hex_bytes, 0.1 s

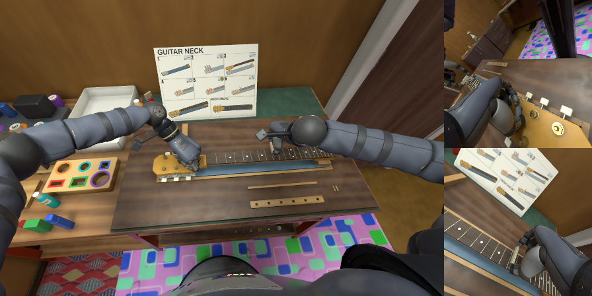R 173 523 387, -1 100 0, -8 0 100, 25, tips 15 18 125, 14 71 125, 6 45 62, -10 43 56, -22 42 51. L -116 587 339, 2 100 -1, -84 2 54, 1, tips 18 -34 106, 19 -57 108, 6 -44 71, -10 -40 62, -21 -39 56. Base. Head -9 54. Camera 1493, 0 81 59, 100 0 0

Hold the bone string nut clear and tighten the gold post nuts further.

800800800800800800E698118017FF80980A80C8008008008008008008008008008038027FB80080591FFFF8008008008008008008008008008008008007F48087F8800800800800800
